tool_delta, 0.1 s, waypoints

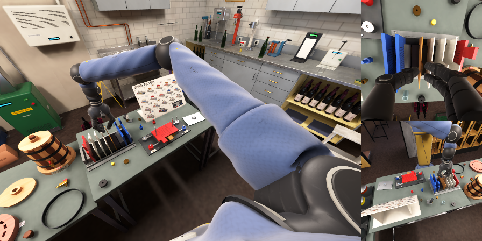R -482 605 595, -8 99 -6, -78 -10 -62, 11, tips 0 -17 177, 15 16 178, -15 16 178. Base. Camera 777, 0 67 74, 100 0 0

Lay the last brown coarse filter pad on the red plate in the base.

R500499505500500500501i500500500m500500500 B500501499
